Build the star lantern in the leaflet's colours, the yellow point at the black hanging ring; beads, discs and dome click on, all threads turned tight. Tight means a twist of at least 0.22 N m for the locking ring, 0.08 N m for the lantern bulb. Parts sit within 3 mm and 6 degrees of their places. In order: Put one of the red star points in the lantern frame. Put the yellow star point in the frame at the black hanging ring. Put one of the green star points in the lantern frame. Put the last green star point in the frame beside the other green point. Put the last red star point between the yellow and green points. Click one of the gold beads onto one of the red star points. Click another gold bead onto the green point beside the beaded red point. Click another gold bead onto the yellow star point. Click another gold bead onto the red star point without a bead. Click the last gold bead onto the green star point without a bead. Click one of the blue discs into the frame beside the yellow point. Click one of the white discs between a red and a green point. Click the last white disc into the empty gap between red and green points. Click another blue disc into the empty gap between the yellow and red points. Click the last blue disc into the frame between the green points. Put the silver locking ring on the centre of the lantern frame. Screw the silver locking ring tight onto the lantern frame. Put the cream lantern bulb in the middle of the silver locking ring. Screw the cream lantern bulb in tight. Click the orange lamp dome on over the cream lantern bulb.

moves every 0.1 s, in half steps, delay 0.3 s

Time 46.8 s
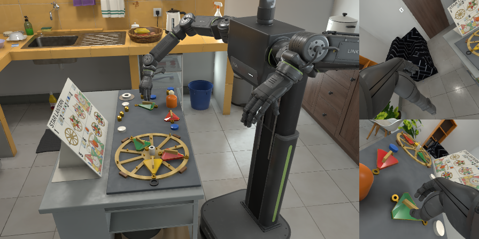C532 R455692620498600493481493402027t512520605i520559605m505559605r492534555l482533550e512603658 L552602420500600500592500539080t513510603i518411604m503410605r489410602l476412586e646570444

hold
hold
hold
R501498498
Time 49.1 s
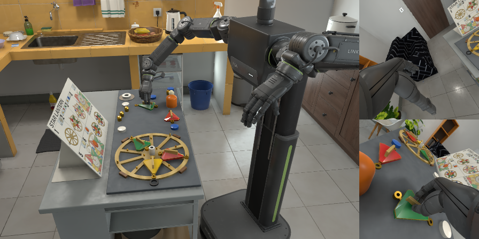C532 R454698619498600493483493402006t512529605i520548606m505548606r492534555l482533550e509606655 L552602420500600500592500539080t513510603i518411604m503410605r489410602l476412586e646570444

hold
Rr500500498l501500498
Rt502513495r500500498
hold
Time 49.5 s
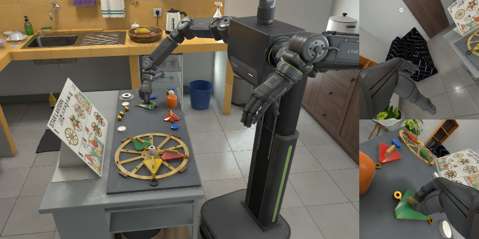C532 R454698619498600493483493402004t512532605i520547606m505548605r492534553l482533548e509606655 L552602420500600500592500539080t513510603i518411604m503410605r489410602l476412586e646570444

R500496500r500500498l500500498
R499480497508502498500
R496460492517508497500
R478440476524528492500t503513496r500501498l500501498
R458430458527552492500
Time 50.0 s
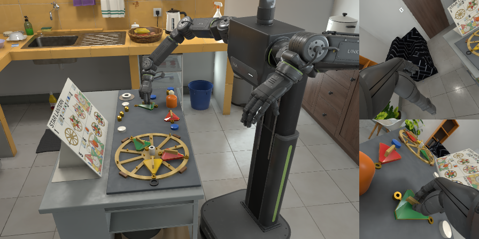C532 R454698619498600493483493402003t512532604i520547606m505548605r492534551l483533546e509606655 L552602420500600500592500539080t513510603i518411604m503410605r489410602l476412586e646570444

R446432440523576491500
R444442429515592496500
R454454424506600499500i498492497r500501499l500501499
R468466421501602503500
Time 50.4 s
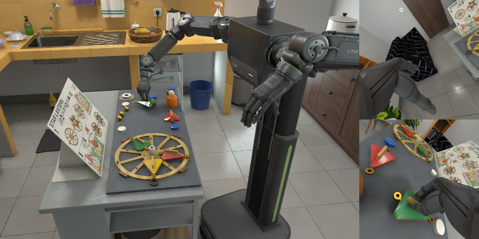C532 R452691617502600504472504404004t512531605i520547606m505548605r492534548l482534544e510602657 L552602420500600500592500539080t513510603i518411604m503410605r489410602l476412586e646570444

R488474420497602505500
R504480418496604507500
R520484420496604514500
R534490419494606520500
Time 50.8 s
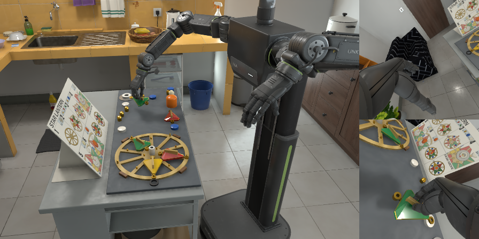C532 R444684606509599509431513429004t512531605i520547606m505548605r492535547l482535543e508599655 L552602420500600500592500539080t513510603i518411604m503410605r489410602l476412586e646570444

R549492419496602528500e458528455
R558496423496596531500e448532441
R559500436498578528500
R551504452498560521500
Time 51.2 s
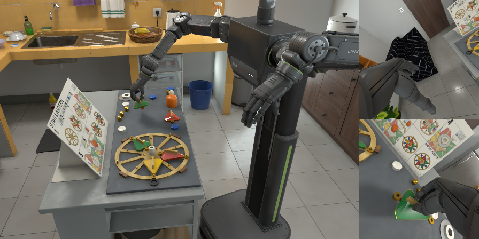C532 R446682594509600504404509475004t512531605i520547606m505548605r492535547l482535543e504600652 L552602420500600500592500539080t513510603i518411604m503410605r489410602l476412586e646570444

R536506471501538513500
hold
hold
hold
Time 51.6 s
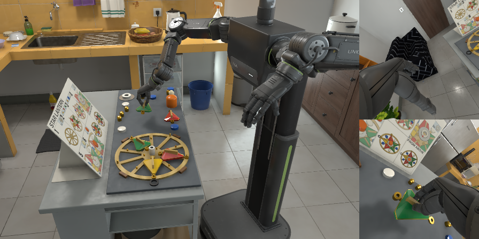C532 R454682583495600501402495519004t512531605i520547606m505548605r492535547l482535543e497605644 L552602420500600500592500539080t513510603i518411604m503410605r489410602l476412586e646570444

hold
hold
hold
hold
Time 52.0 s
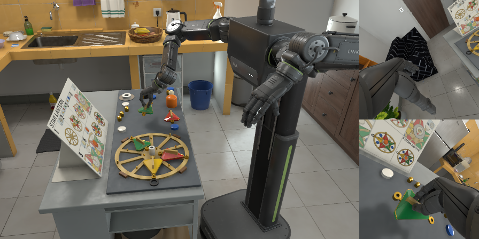C532 R456682581492600502404492528004t512531605i520547606m505548605r492535547l482535543e495607641 L552602420500600500592500539080t513510603i518411604m503410605r489410602l476412586e646570444

B501504498
B502512495
B504522490
B506531486
B507540481
B509548478
